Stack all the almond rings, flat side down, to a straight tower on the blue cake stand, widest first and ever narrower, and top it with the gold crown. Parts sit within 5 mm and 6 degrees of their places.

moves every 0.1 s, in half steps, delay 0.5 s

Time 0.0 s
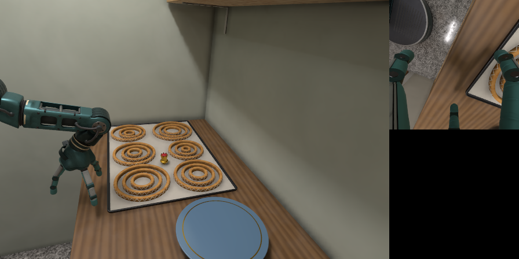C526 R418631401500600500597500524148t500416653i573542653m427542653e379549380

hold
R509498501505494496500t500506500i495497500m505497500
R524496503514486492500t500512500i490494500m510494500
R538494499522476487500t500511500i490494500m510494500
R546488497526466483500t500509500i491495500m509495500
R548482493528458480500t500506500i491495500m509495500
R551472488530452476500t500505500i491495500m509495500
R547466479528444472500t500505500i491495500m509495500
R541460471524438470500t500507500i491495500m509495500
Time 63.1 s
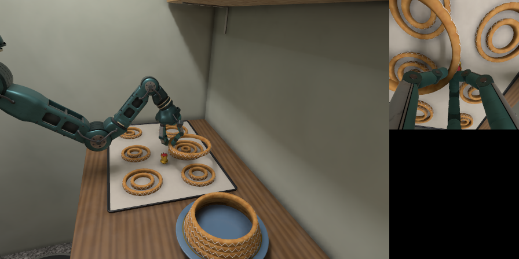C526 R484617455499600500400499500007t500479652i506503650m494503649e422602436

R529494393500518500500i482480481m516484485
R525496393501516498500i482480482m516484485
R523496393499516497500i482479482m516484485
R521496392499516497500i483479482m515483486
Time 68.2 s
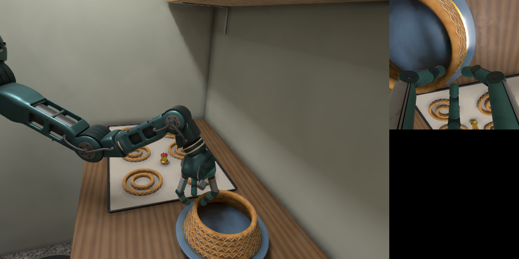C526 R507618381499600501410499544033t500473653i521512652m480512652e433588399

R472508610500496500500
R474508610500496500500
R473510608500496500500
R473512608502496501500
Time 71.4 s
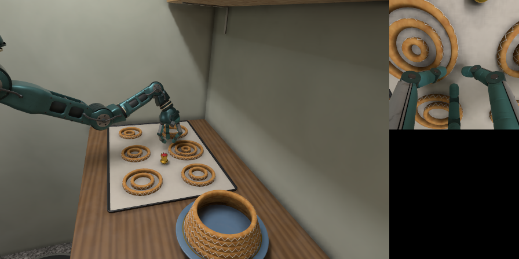C526 R479634497500600500404500528032t500475653i521512652m479512652e413594460

R500518500
R500514500
R500512500
R500506500501500498500
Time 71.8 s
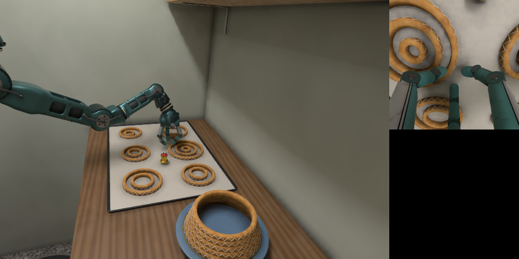C526 R479637497500600500404500528032t500475653i521512652m479512652e413595460

hold
hold
Rt500503500i498499500m502499500
Rt500505500i496498500m504498500
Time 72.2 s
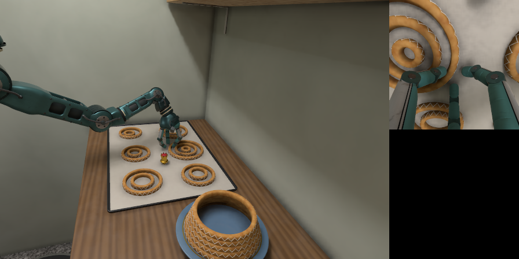C526 R479641497500600500404500528032t500476653i521512652m479512652e413596460

Rt500505500
Rt500506500i496498500m504498500
Rt500506500i496498500m504498500
Rt500506500i496498500m504498500
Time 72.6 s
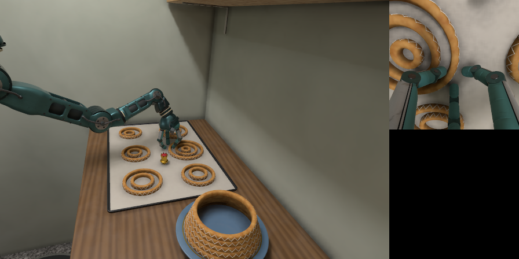C526 R479642497500600500404500528032t500475653i521512652m479512652e412596459

Rt500500499i496498500m500500499
Rt500506497i494497497m507496497
Rt500516492i483490490m518489489
Rt500524486i475485481m527484481
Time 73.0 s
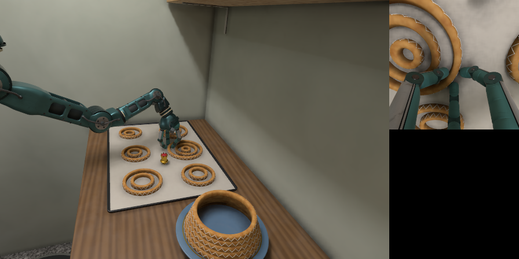C526 R479642497500600500404500528022t500482653i517510652m483510653e412596459

Rt500526485i474485481m527484481
Rt500528484i478487484m522487484
Rt500523488i488492491m512492492
Rt500521489i491493493m509493494
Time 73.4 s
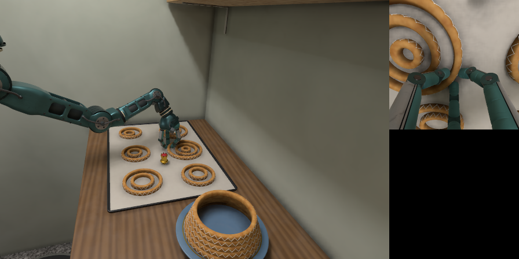C526 R479642497500600500404500528017t500483653i514508652m485509652e412596459

Ri491492493m509492494
Rt500522489i491492494m508492494
Rt500524487i492491493m508492494
R500498500i492491493m508491494
R500482500t500523488i492490494m507491494
R502462494i493490493m507490494
R508444475500502500500t500524487i493489494m506490494
R512438451t500526486i492488493m508488494
R519442423500504500500t500528483i490486490m510487491
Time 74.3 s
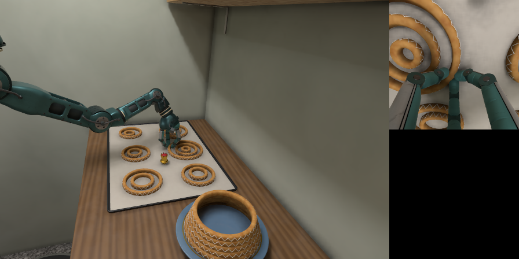C526 R479642497500600500404500528009t500481653i508505649m492505649e412596459

R524448406500504500500t500530482i487485488m512485489
R528452397500506500500i486484487m513484488
R528452397i486484487m513484488
R526454396498504499500i487484487m513484488
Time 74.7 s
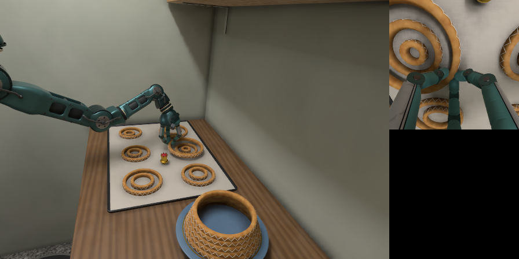C526 R480633494500600500404500529009t500481653i508505649m492505649e414595458

R525456398498506499500i487484487m512484488
R526458396i488484488m512484489
R527462392499504502500i488483488m511484489
R528468390500504500500i488483488m511484489
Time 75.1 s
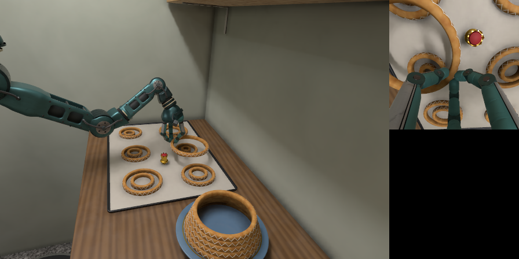C526 R485622474500600501405500532009t500481653i508505649m492505650e419597448

R528472390498506499500i489483488m511484489
R528478390498506499500i489483489m510484490
R528482390498506499500t500530481i490483489m510483490
R529488389i490483489m509483490
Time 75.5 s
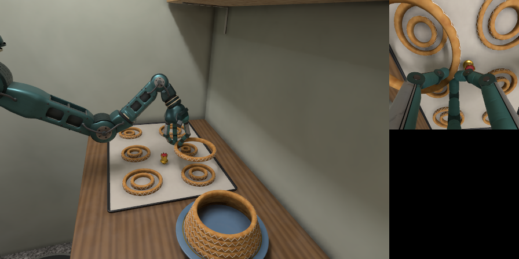C526 R489615456500600500406500534009t500481653i508505649m492505649e424596441

R529494389500504500500i490483489m509483490
R529498389501504498500t500531481i491482489m509483490
R527502388499504497500i491482489m508483490
R526504390498504499500i491482490m508483491
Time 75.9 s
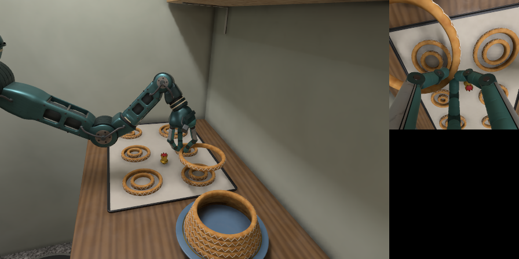C526 R496608430500600500408500538009t500481653i508505649m492505650e431593425

R527502394500504500500i492482490m507483491
R523504408501504498500i492482490m507483491
R519508423499504497500i492482490m507483491
R513514449i492482490m507483491
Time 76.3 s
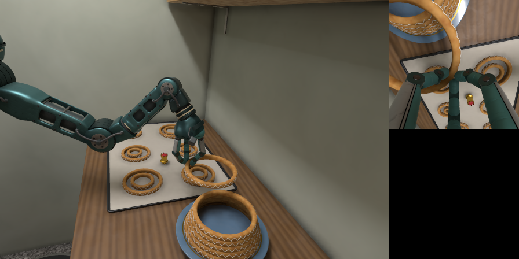C526 R501607410500600500409500540009t500481653i508505649m492505650e433590415

R509518473i492482490m507483491
R504514491i492482490m507483491
Rt500531480i492482490m507483491
Ri492482490m507483491
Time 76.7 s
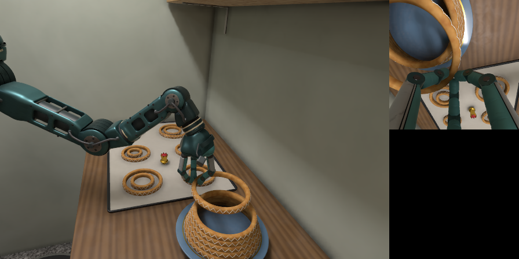C526 R507609386500600501410499543009t500481653i508505649m492505649e435584400

R498498499i492482490m507483491
R498500499i492482490m507483491
R500506500i492482490m507483491
R499512502i493482490m507483491
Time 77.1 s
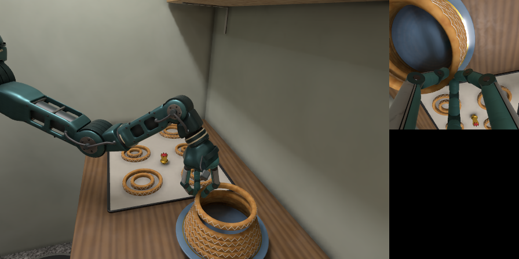C526 R509612380500600500410500544009t500481653i508505649m492505649e435584399

R499516502i493482491m507483492
R500516500i493482491m506483492
R500514500i493482491m506483492
R498512499t500532480i493482491m506483492
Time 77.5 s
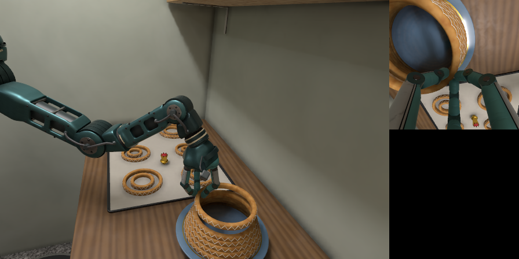C526 R509612380500600500410500544009t500482653i508505649m492505649e435584399

Ri493482491m506483492
Ri493482491m506483492
Ri493482491m506483492
Ri493482491m506483492
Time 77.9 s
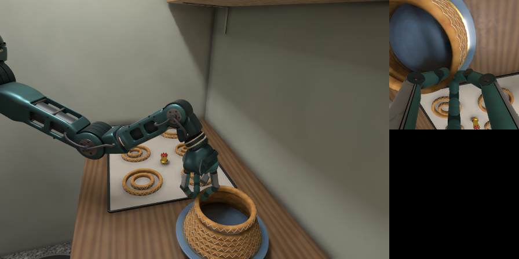C526 R509615380500600500410500544009t500482653i508505649m492505650e434585399

Rt500526484i492485491m507485492
Rt500516492i505491500m495491500
R499500502500500500500t500481504i533511507m467512507
Rt500434497i566535501m434535501
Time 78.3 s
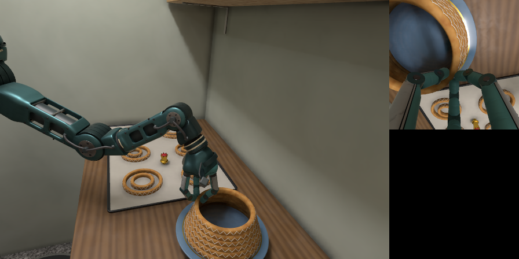C526 R509616380500600500410500544009t500482653i508505649m492505650e434586399

Rt500416487i578545489m422545489
R500500500t500433480i558534483m442534483
Rt500469485i531518484m469518484
Rt500488492i514508490m487508490
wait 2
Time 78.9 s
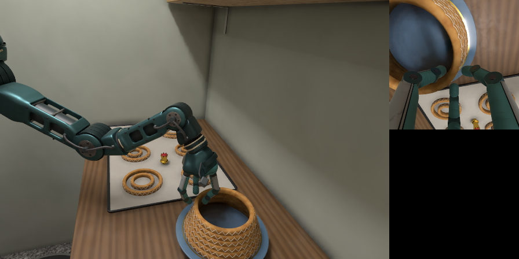C526 R509616380500600500410500544096t500442656i548528657m452528657e434587399

Rt500497498
R500492500t500500499
R499476502
R499462513501498498500
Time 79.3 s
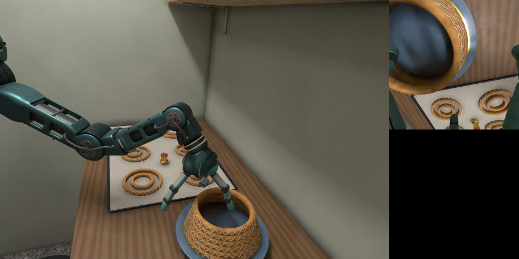C526 R509616380500600500410500544148t500397641i592553640m408553640e434586399

R495458537499492497500
R492468566496488494500
R488484592495482491500
R485498609496480490500
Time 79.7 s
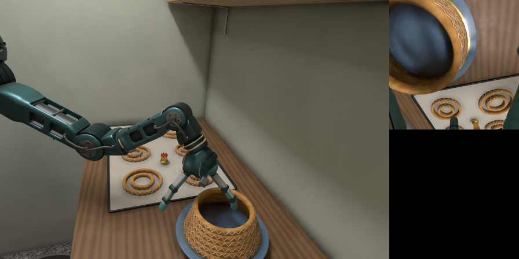C526 R509616380500600500410500544148t500391635i595555637m406554637e434586399

R486504611496478488500
R486504611496478488500
R485504609498478488500
R487504609498478488500
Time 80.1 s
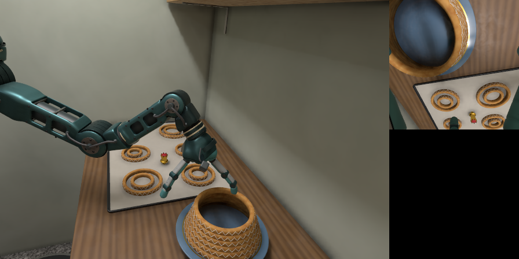C526 R508608389504600498408504538148t500392635i595555637m406554637e434588405

R487504609498478488500
R486504611498478488500
R484506610501478487500
R484508610501480487500
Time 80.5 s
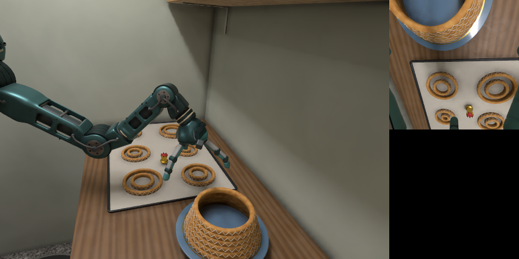C526 R505608413513599497404514523148t500392635i595555637m406554637e429597418

R485508609501480487500
R487508609501480487500
R487510609501480487500
R487512609501480487500
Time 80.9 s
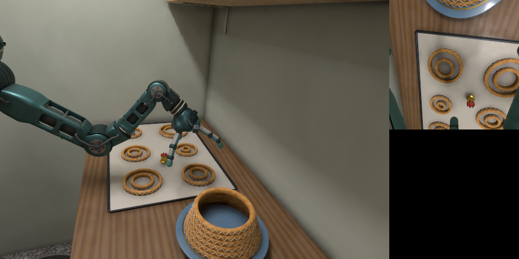C526 R503609433521598498403521509148t500392635i595555637m406554637e425600426

R487514609504480486500
R485514609504480486500
R485516609503480488500
R486516607503480488500
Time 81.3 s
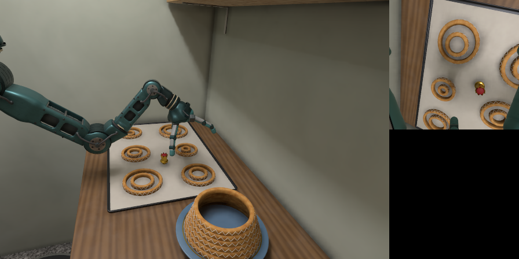C526 R500611456530595502405530495148t500392635i595555637m406554637e419604436

R487518609505482487500
R486518607505482487500
R485518609505482487500
R486520607505482487500
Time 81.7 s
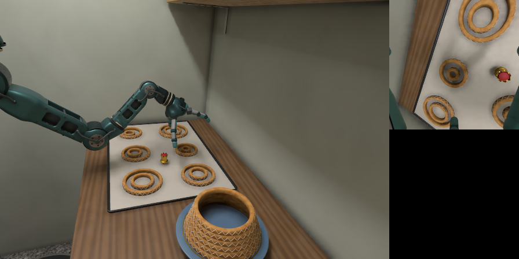C526 R498613479538592508410539482148t500392635i595555637m406554637e413606445

R488520608505482487500
R488520608506482490500
R487518605506482490500
R488518597506484490500
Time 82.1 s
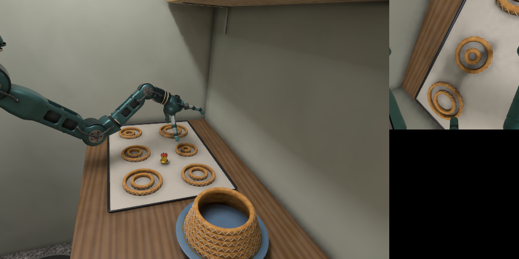C526 R495617501544588515416547471148t500392635i595555637m406554637e409606452

R490518582506486490500
R491520563505488493500
R495522539504492495500
R499520519
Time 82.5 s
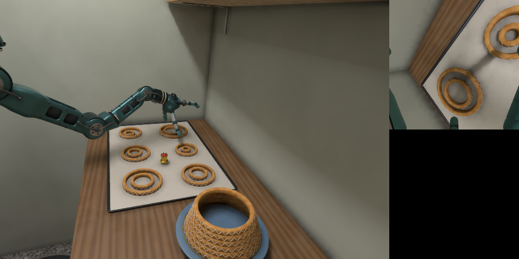C526 R492622527549583525426555462148t500392635i595555637m406554637e405601462

R501512507
hold
hold
R500510500t500501502i498499501m502499501
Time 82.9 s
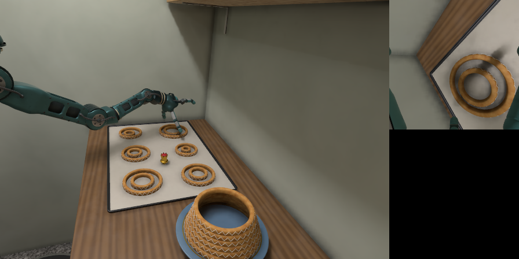C526 R490625542551580532433560457148t500392635i595555637m406554637e405596467

R500522500t500503502i496498503m504498503
R500530500t500509506i487493509m513493509
R499530502t500503501i497498502m503498502
R499526502t500499499i502501498m498501498
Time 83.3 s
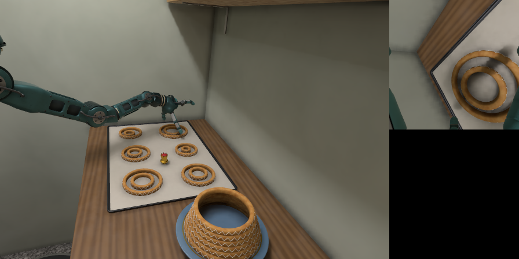C526 R490628545552579534434562457148t500392635i595555637m406554637e405595468

R499516502500498500500t500496498
R500508500
hold
Rm499501499
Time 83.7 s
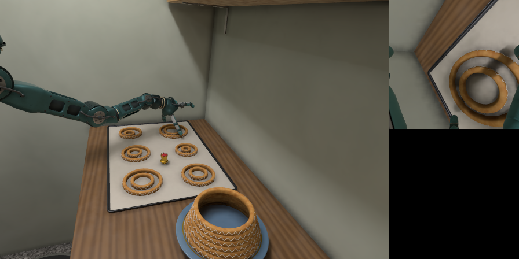C526 R490631545552579533434562457148t500395638i590552640m410552641e405595468

hold
Ri495497506m506497506
Ri490494508m509495508
Ri483490510m517490510
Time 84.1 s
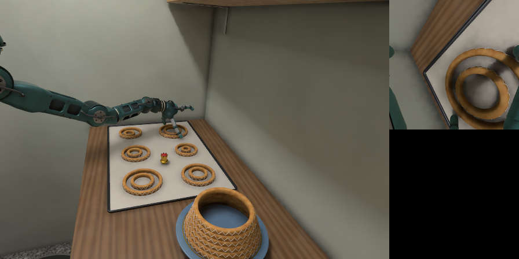C526 R490635545551579534434562457148t500394637i592553639m409553639e405594468

Ri484491509m517490509
Ri482490509m518490509
hold
Rm517490508
Ri483490508
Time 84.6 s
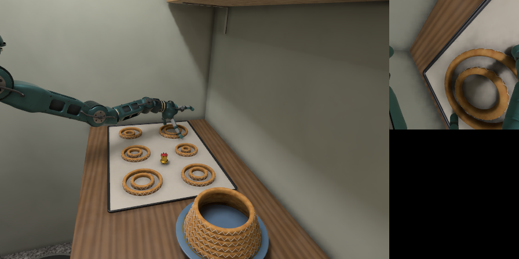C526 R490635545551579534434562457148t500394637i586550644m414550644e405594468

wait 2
R502480501
R503458497500502500500
R507436483500504500500
R509432463500506500500
R515444433500510500500
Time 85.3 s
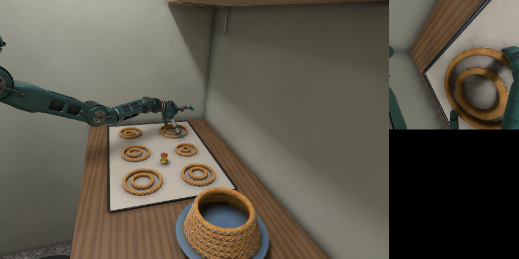C526 R490635545551579534434562457148t500394638i584549646m416548646e406594468

R524464406500514500500
R528476390500518500500
R531478389500518500500
R529478389500518500500
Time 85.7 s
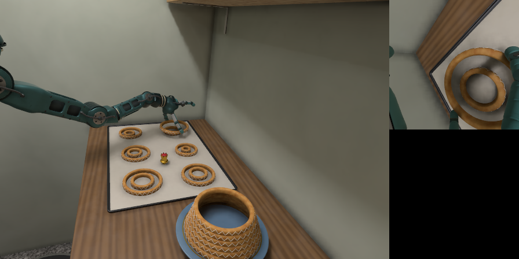C526 R491624541552579533433562458148t500394638i584549646m416548646e405596466

R529478389500518500500
R529478389498520499500
R529478389498520499500
R529478389499518502500
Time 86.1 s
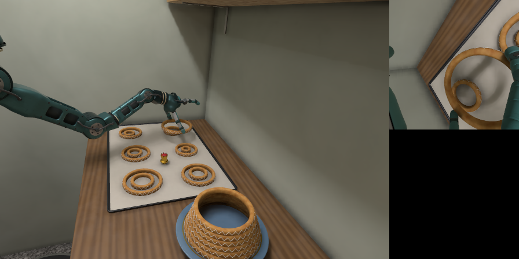C526 R497618520556579527429562466148t500394638i584549646m416548646e406605457

R531478389499518502500
R530480391500518500500
R528482390498518499500
R529482389500518500500
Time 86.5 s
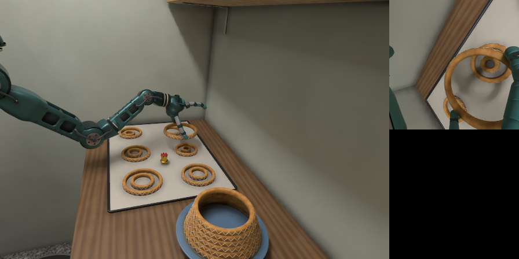C526 R503613497559578519425562476148t500394638i584549646m416548646e408610448

R529482389500518500500
R530484387500520500500
R528484390498518499500
R529486389498518499500
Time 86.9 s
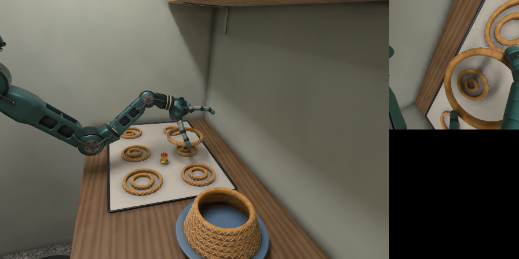C526 R508610477560579513423562484148t500394638i584549646m416548646e410611442

R529488389500518500500
R529490389500520500500
R529490389499520502500
R531490389500518500500
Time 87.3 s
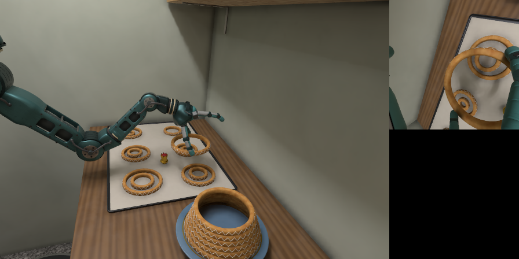C526 R515606450562579504421562496148t500394638i584549646m416548646e415611431

R531490389500518500500
R529492389498518499500
R529490389498518499500
R527494388500520500500
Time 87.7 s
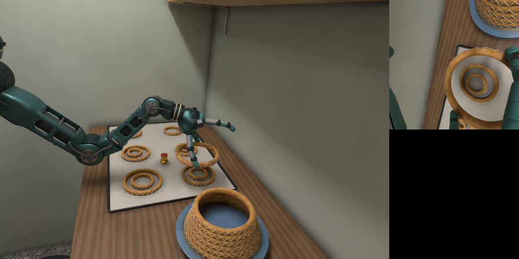C526 R521604427561579495421561506148t500394638i584549646m416548646e419608422

R529492389500520500500
R528492390500518500500
R527492394498518499500
R525496404498516499500
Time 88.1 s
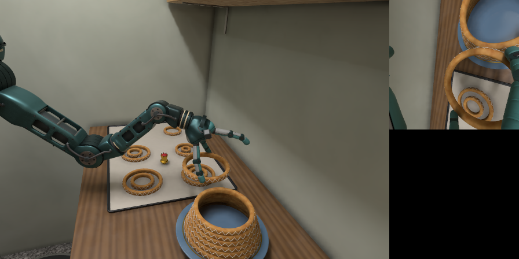C526 R527602403560579487423561516148t500394638i584549646m416548646e424604413

R522500422500512500500
R513508449500508500500
R506514470498506499500
R502512490
